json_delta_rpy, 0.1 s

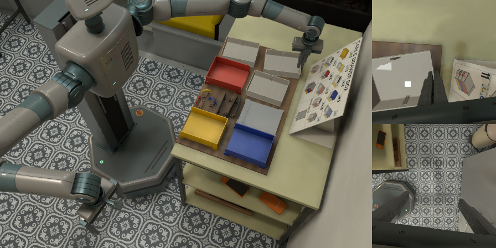R 442 -509 261, 0 0 -100, 0 -100 0, 128. L 727 585 36, 0 0 -100, 94 35 0, 2. Base. Camera 881 -627 1439, -29 40 -87, 85 52 -4

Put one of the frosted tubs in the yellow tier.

{"left": {"position": {"x": 0.1, "y": -0.2, "z": 3.5}, "grip": 0.00}}
